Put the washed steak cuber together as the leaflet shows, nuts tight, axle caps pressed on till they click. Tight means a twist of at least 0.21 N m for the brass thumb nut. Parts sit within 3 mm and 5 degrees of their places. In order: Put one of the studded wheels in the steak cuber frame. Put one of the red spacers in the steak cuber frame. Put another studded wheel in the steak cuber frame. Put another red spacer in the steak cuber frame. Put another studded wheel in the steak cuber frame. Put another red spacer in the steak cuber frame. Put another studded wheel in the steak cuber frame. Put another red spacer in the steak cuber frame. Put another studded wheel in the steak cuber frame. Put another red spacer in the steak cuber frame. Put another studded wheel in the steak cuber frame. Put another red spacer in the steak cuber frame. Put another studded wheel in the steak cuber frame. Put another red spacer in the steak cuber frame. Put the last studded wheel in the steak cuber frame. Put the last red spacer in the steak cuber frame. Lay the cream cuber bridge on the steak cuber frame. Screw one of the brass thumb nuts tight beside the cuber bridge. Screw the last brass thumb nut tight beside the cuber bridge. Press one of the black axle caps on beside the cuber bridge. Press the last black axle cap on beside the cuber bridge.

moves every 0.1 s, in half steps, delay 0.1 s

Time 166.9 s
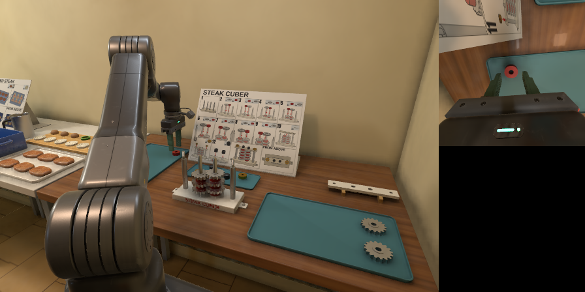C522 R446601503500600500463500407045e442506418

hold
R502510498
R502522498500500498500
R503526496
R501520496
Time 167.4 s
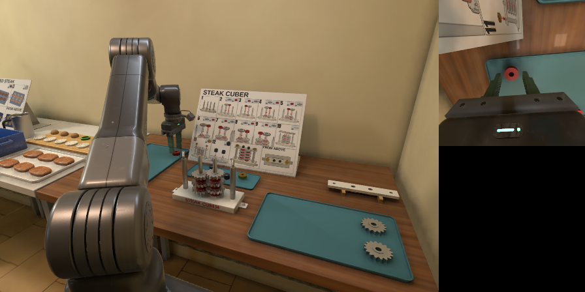C522 R446605503500600500463500407045e442507419

R502510498
R500502498
hold
R500498498500500500474
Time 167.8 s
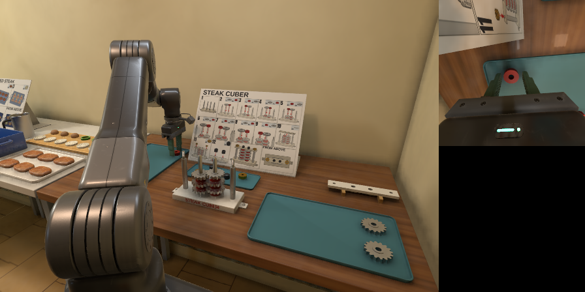C522 R446606503501600500463500407045e442508419

hold
hold
hold
hold
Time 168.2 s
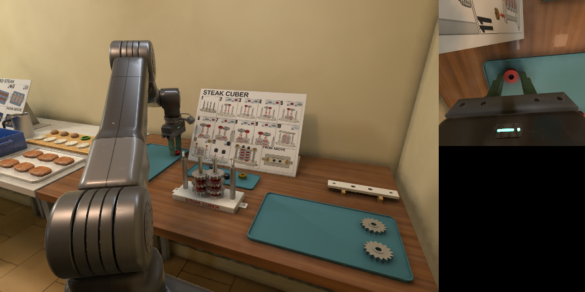C522 R446606503501600500463500407032e442508419

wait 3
R501480496
R503460494
R509436481
R516424462
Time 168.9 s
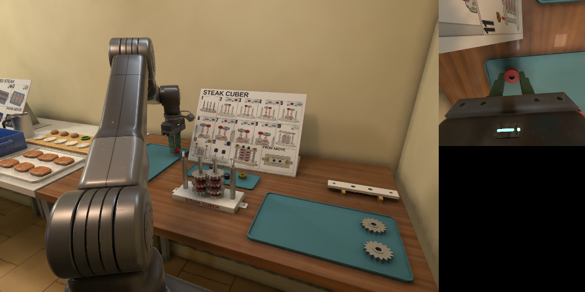C522 R446601503501600500463500407032e443503416

R524426441
R531438424
R534444419
R534446417
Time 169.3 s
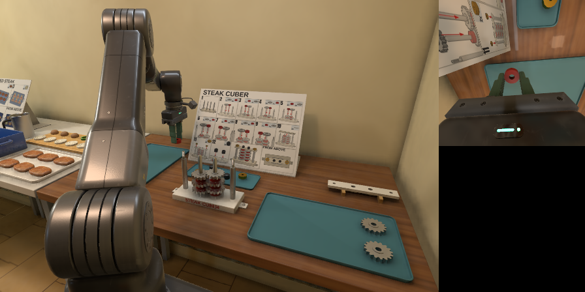C522 R452586489500600500463501407032e446486403

R534448417
R534448417
R534448417
R537450415
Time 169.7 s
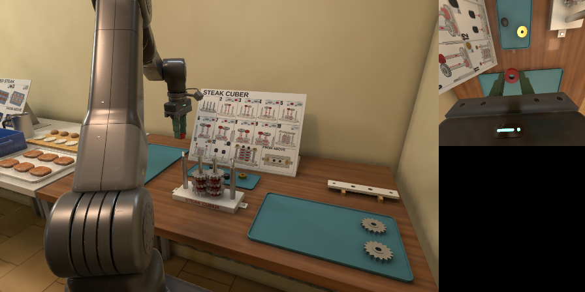C522 R459575472500600500463501407032e451472388

R539456413
R538464409
R538476407
R540484405
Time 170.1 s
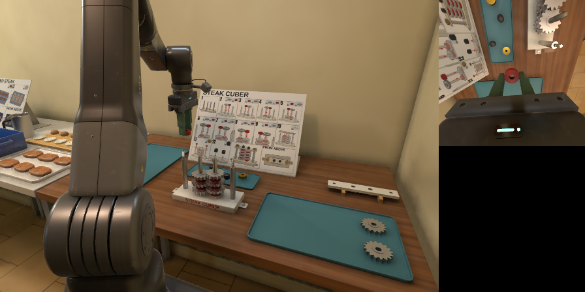C522 R467566453500600500463501407032e454462370

R540492405
R540500407
R537508413
R531512424
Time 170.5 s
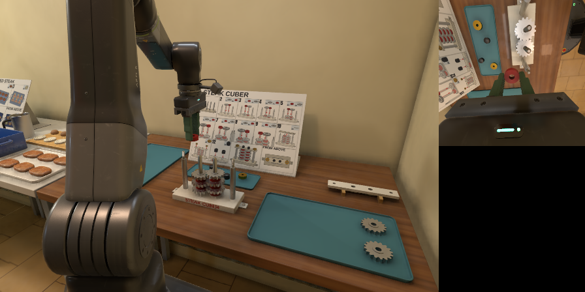C522 R476566433500600500463500407032e457456356

R521516449500500500500
R511516471
R504510488
hold
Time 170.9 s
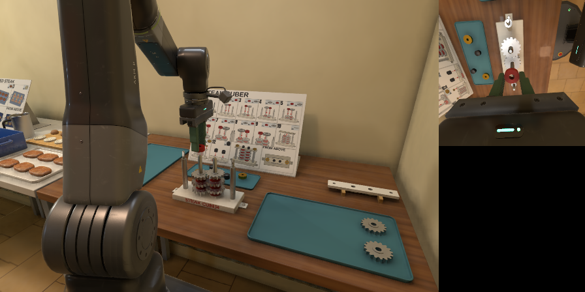C522 R480569423500600500463500407032e458455352

hold
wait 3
R500500500
hold
R500500500
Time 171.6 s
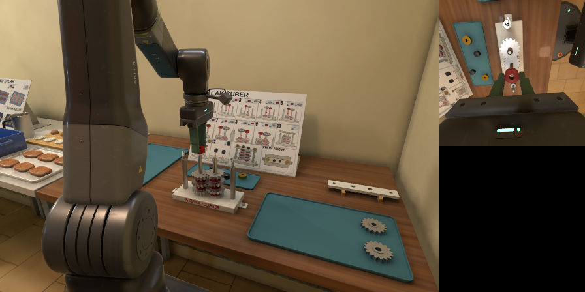C522 R480569423500600500463500407032e458455352

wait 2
R502510498
R502520498
R500528498
R500534498
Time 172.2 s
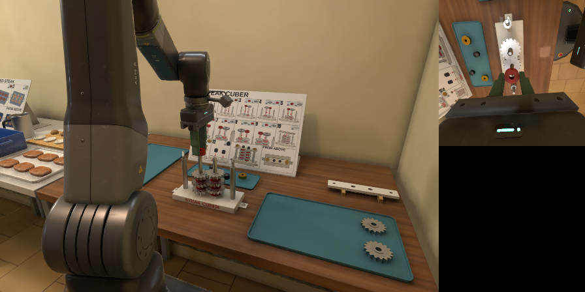C522 R480572423500600500463500407032e458456355

R500548500
R500558500
R500548498
R500532498500500500514
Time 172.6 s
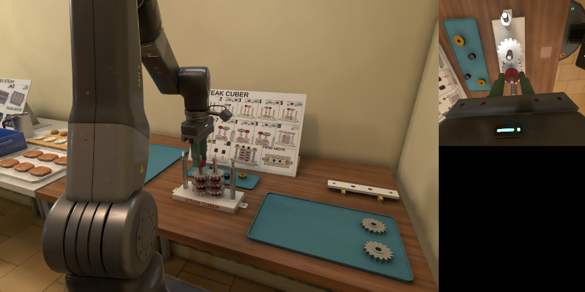C522 R480583423500600500463500407032e459458363

R500514498
hold
hold
hold
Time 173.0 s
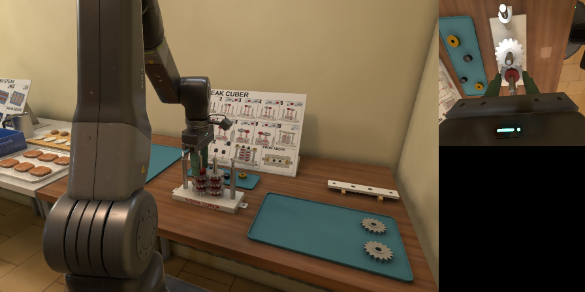C522 R480586423500600500463500407046e459459364

hold
R505482497
R515466492
R548468480
R581482467
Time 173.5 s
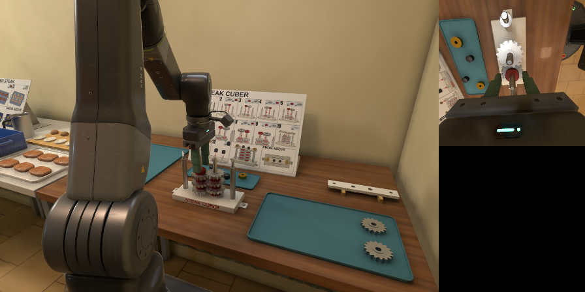C522 R482582422500600500463500407046e460457360

R598490460
R602494460
R602496460500502500500
R602500460500506500520
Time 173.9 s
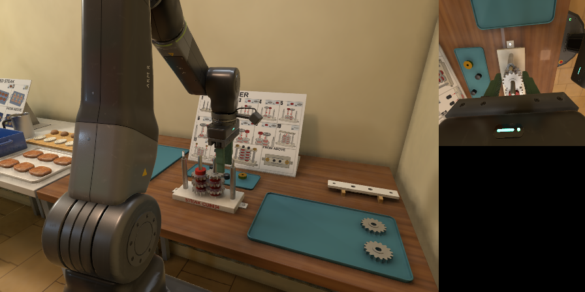C522 R503580414500600500463500407046e468457357

R602506460498514498500
R603512465498524498500
R603516467498532498500
R603520469500536498500
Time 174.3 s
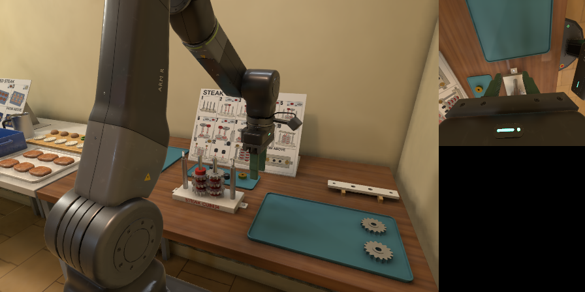C522 R526582406499600500450500413064e479460360

R603522469500540498500
R603522469500540500500
R602522471498540500500
R602522471498540498500
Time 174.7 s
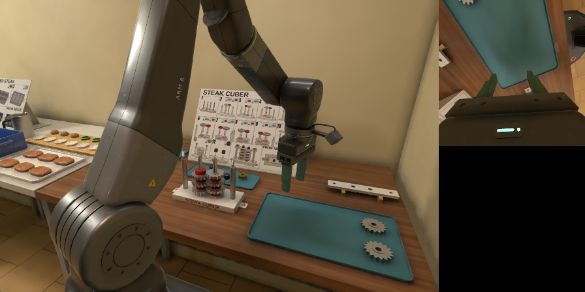C522 R548586399499600500427499431066e493466363

R602520471500540498500
R601520468500538498500
R601520468500538498500
R598522470500540498500
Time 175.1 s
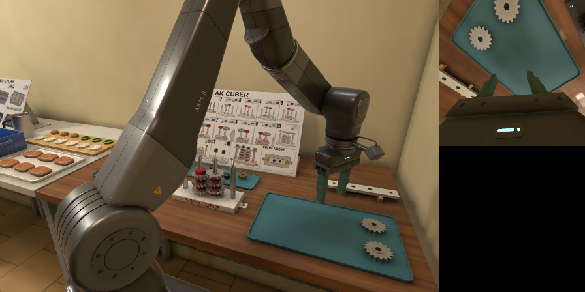C522 R571591393499600500411500455066e508473364

R588530472500538500500
R573538478498534500500
R547536486498524498500
R524526492500516498500
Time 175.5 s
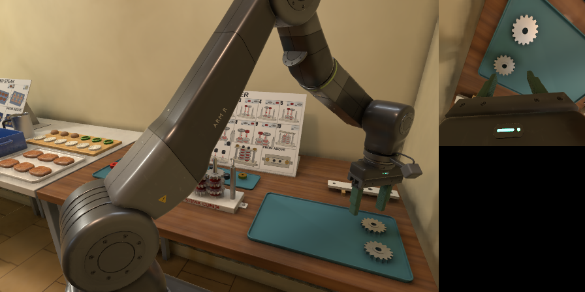C522 R589599387499600500402499481066e521483365

R507512495
hold
R498498500
hold
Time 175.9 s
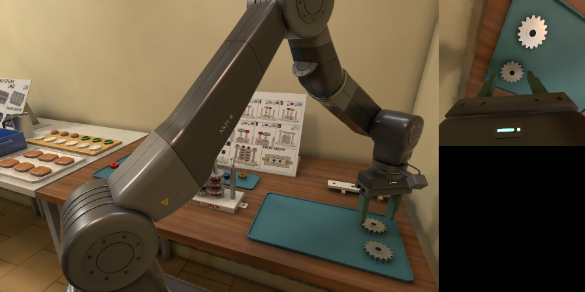C522 R591601387500600500401500486066e522484365

hold
hold
hold
R496496499
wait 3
R498510498
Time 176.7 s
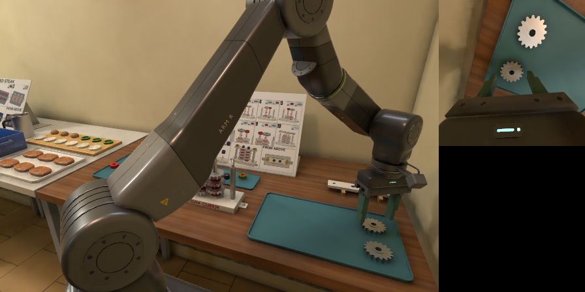C522 R591601387500600500401500486066e522484365

R496522497
R496526497
R496522499
R498512500
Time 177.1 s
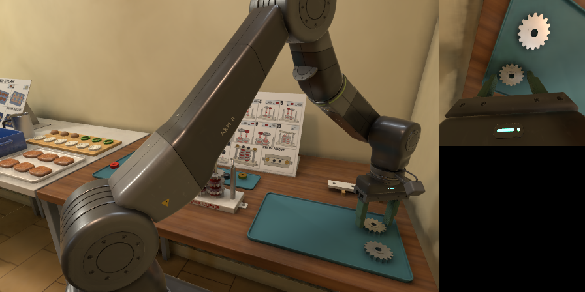C522 R591606386500600500401500486066e524486366

hold
hold
R498498498500500498477
hold
hold
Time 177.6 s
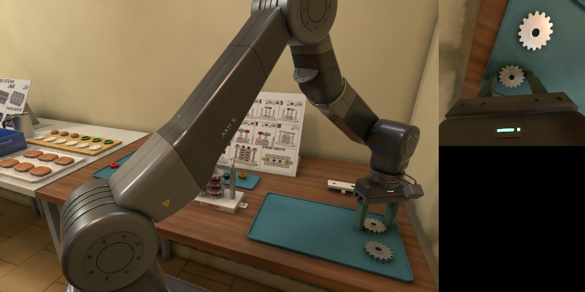C522 R591607386500600500401500486066e524486366

hold
hold
hold
hold
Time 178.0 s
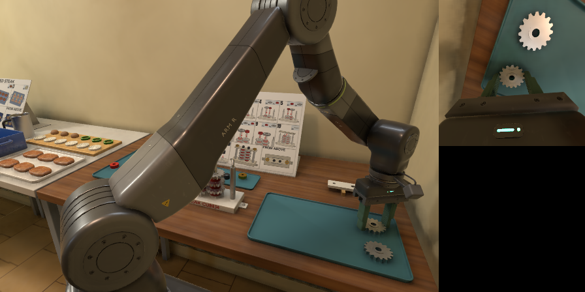C522 R591607386500600500401500486054e524486366

hold
R496480499
R492460501
R474438508500494500500
R453428514500488500500
R427438522500482500500
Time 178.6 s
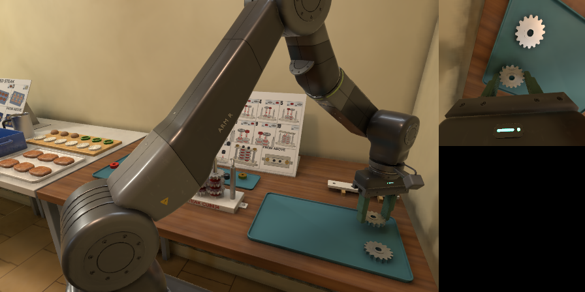C522 R587597388501600500402501483054e516479364

R410456527500476502500
R404464530500474502500
R404464530500474500500
R404464528500474500500
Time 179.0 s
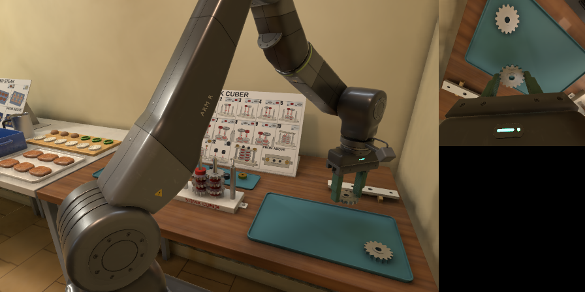C522 R568588394500600500406500466054e501469363

R404464528500474502500
R404464530500476502500
R404466530500476500500
R404466528500474500500
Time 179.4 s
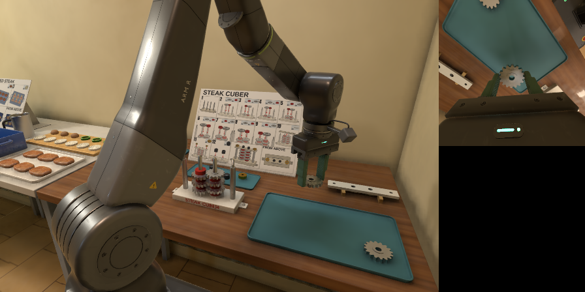C522 R548580401500600500414500448054e486462360

R406464529500474502500
R406464531500474502500
R406466531502474500500
R404468528502476500500
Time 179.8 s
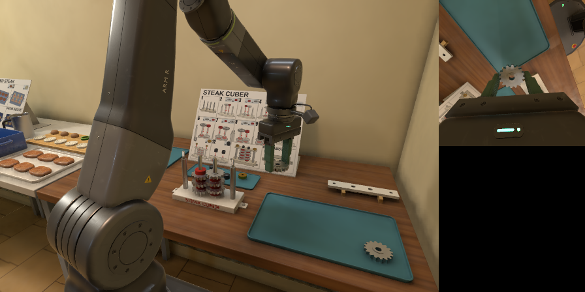C522 R527573408501600499426500432054e473457355

R404470530500476502500
R401476532500474502500
R401482532500474502500
R401488532500474502500
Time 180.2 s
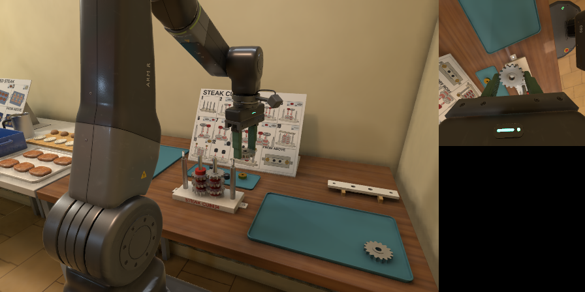C522 R506567414501600500441500420054e464455350

R401496532500474502500
R408506529502476500500
R421512525502478500500
R446516517500484502500
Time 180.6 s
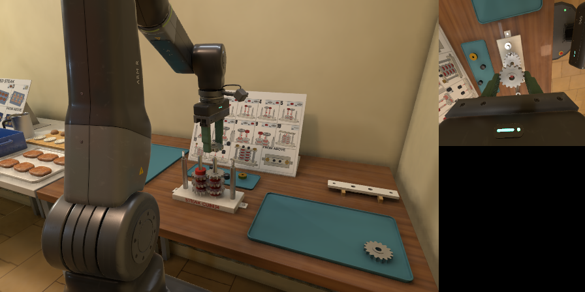C522 R486567421501600500457500410054e459455351

R472518511500490502500
R489512504
hold
hold
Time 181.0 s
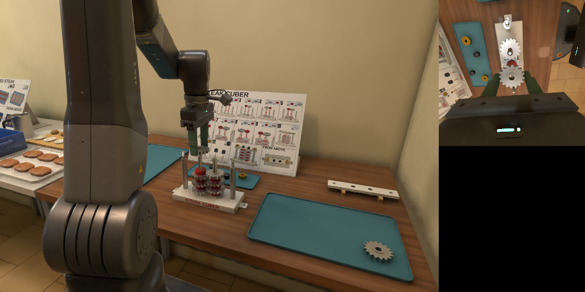C522 R480570423500600500463500407054e458455353

hold
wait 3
R502500498
hold
hold
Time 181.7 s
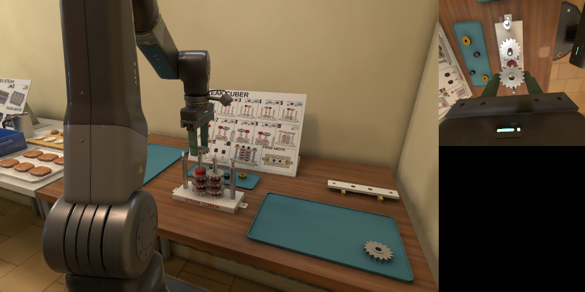C522 R480570423500600500463500407054e458455353

hold
R498508498
R498516500
R498522500
R500526498
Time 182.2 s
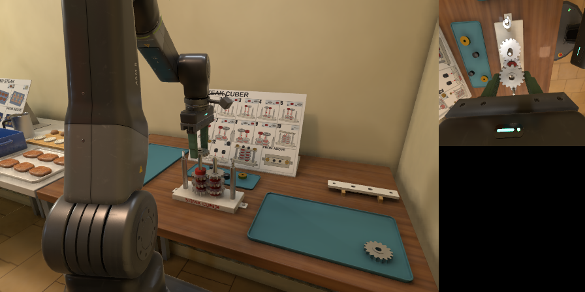C522 R480574423500600500463500407054e458456355

R500538498
R500546498
R500538498
R500524498502500500510
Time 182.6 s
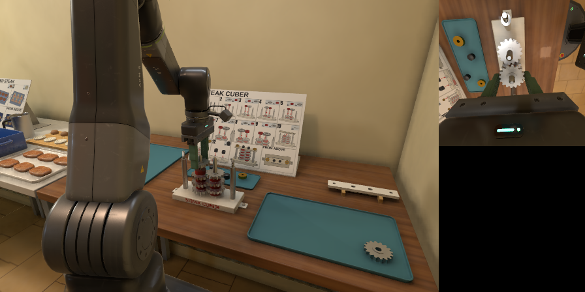C522 R480582423500600500463500407054e459458361

R500512498502500500509
hold
hold
hold
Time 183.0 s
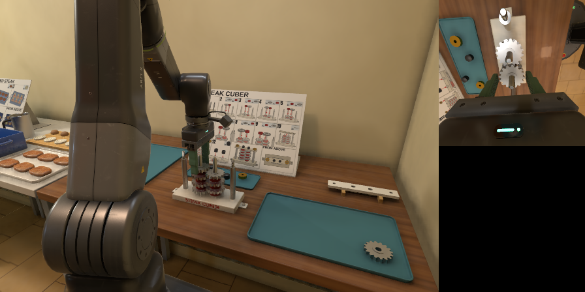C522 R480584423500600500463500407064e459458362

hold
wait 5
R496482501
R485466506
R453468516
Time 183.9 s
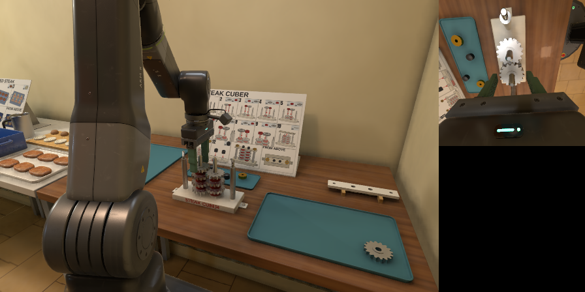C522 R478580424500600500462500407063e458457360

R422480529
R406490539
R405496547500500500483
R413506556
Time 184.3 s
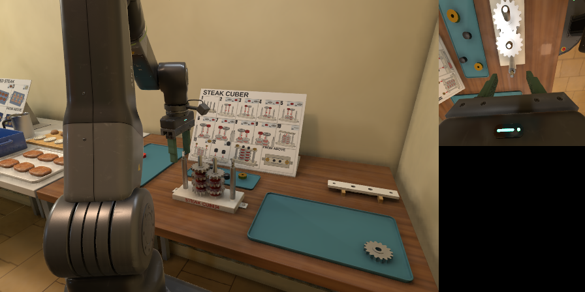C522 R460578432501600500463501407063e451458362

R424514568
R432520580
R439522585
R443524586
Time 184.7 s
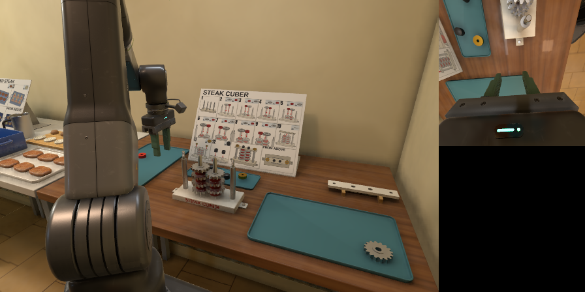C522 R444581449501600500463500407046e444465376

R443524584
R441524583
R441522585
R443522586
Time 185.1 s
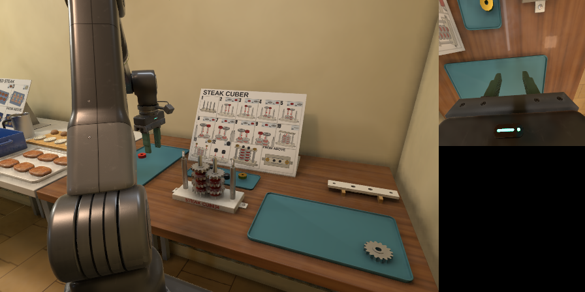C522 R431587468501600500463500407046e437477391

R443522584
R443522584
R444524582
R449534573
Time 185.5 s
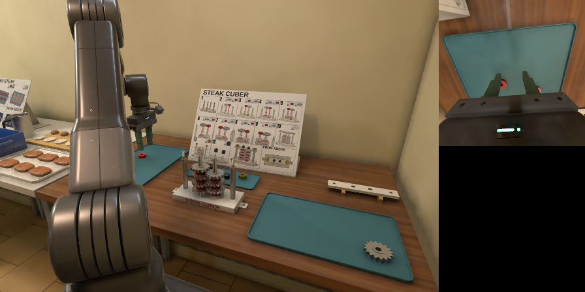C522 R419592487501600500463500407046e429492405

R457540560
R473536540
R486526520
R495512507
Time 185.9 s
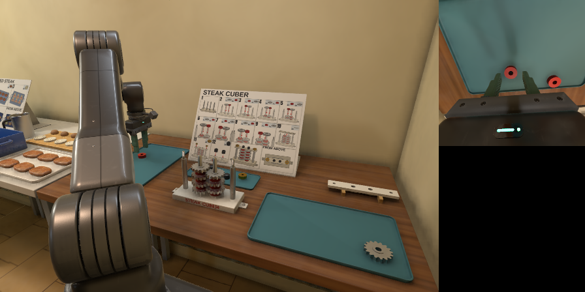C522 R412600497501600500463500407046e425504413

hold
hold
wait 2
R503496496
hold
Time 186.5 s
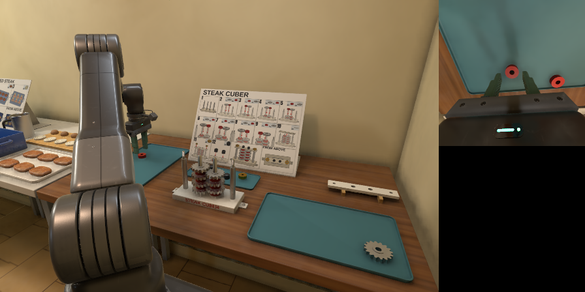C522 R412601497500600500463500407046e425505413

hold
hold
R503510496
R503522496
R501526496
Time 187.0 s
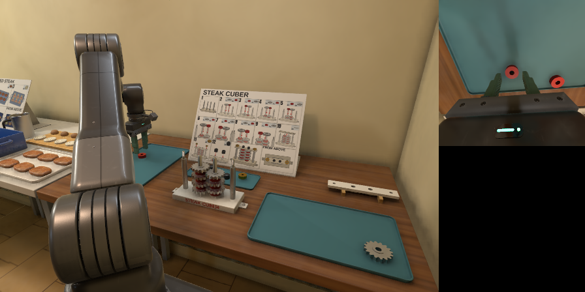C522 R412602497500600500463500407046e425505413

R500520498
R500510498
hold
hold
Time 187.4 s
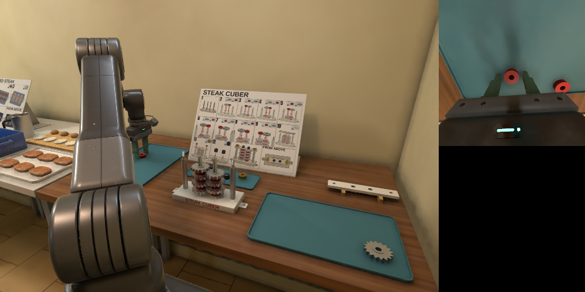C522 R412606497500600500463500407046e424507414

R501498496500498502474
hold
R502498498500500500500
hold
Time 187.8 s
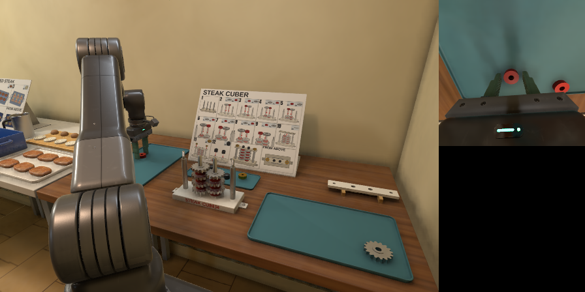C522 R412606497500600500463500407046e424507414

hold
hold
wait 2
R500478498
R505458493
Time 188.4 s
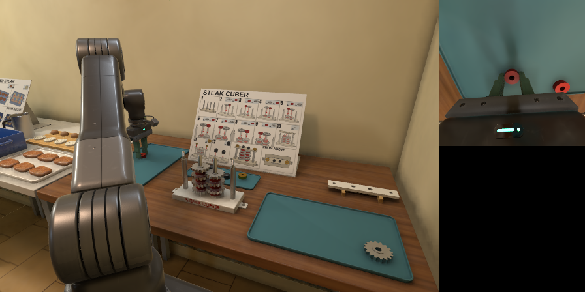C522 R412605497500600500463500407031e425506414

R522436477
R541428458
R559438441
R568456430
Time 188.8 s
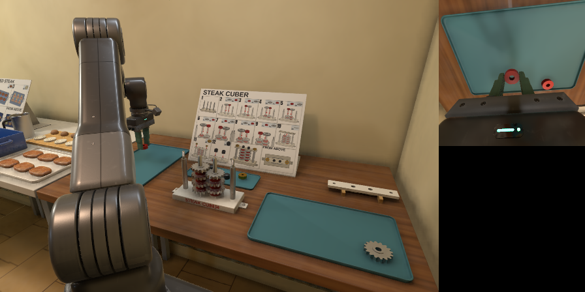C522 R420592489500600500463500407031e430492406

R575464425
R576466424
R575466425
R575466425
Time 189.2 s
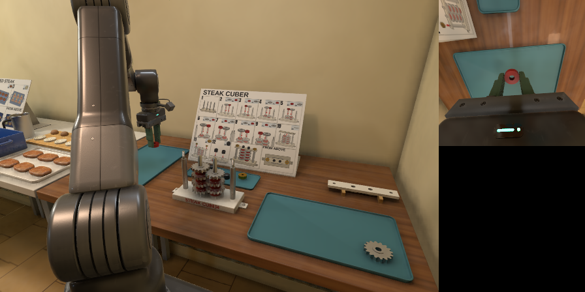C522 R436585473499600500463500407031e439478393

R575466425
R575466425
R575466425
R576466424
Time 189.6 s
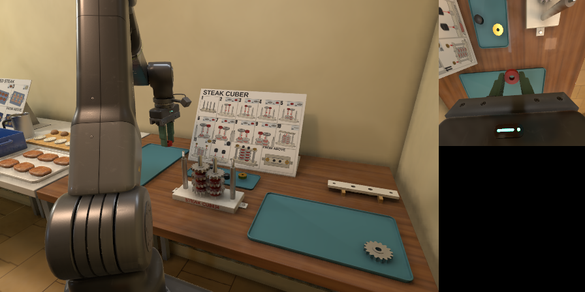C522 R453578457499600500463500407031e448467380

R576466424
R575466425
R575466425
R575468425
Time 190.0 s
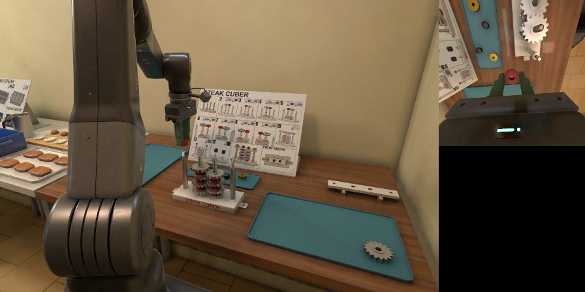C522 R469571441499600500463500407031e455459365

R576470424
R575476425
R571490429
R563504438
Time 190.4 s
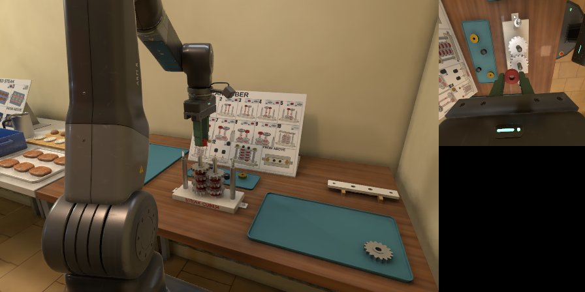C522 R485566425499600500463500407031e460455352

R543516459
R524520478
R510514491
hold
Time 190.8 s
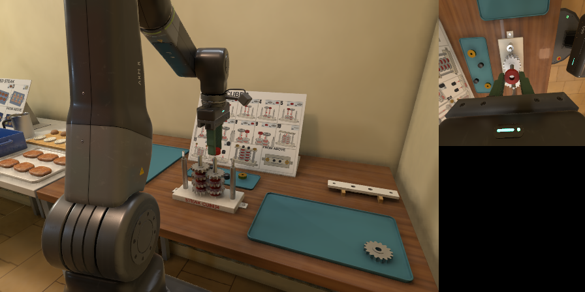C522 R492569419500600500463500407031e461455351

hold
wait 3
R498500500
hold
R498500500
